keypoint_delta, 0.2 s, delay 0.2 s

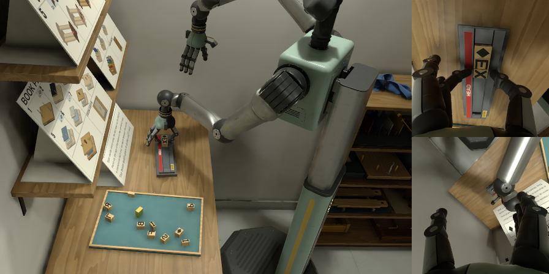R 25 780 1536, 0 100 0, -54 0 -84, 126, tips 0 -75 145, 23 74 147, 0 74 147, -23 74 147. L -94 1156 1465, 0 100 1, 99 0 13, 34, tips 0 27 145, 23 -78 145, 0 -24 146, -23 -78 145. Base. Camera 1205, 5 61 79, 100 -9 0

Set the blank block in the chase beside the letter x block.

R500500500500500500500500500 L493471477502500512498500488t500500500i500480487m500498500r500477485 B500500500
